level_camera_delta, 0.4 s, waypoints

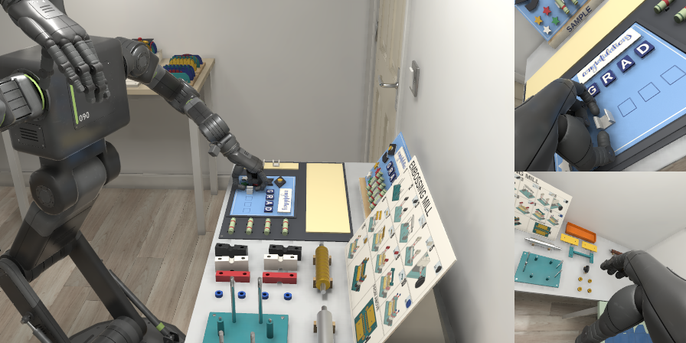R -295 269 867, 0 100 0, 89 1 -45, 96, tips 15 -12 123, 21 106 124, 4 106 125, -13 107 122, -28 104 102. L -40 821 1548, 0 100 0, -99 0 13, 15, tips 17 -26 106, 18 -68 108, 6 -44 68, -10 -40 61, -22 -40 55. Base. Camera 818, -1 44 90, 100 2 0

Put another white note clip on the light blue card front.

R500500500 L501493500500500500501t500500500i500500500m500500506r500500503l500501504 B500500500
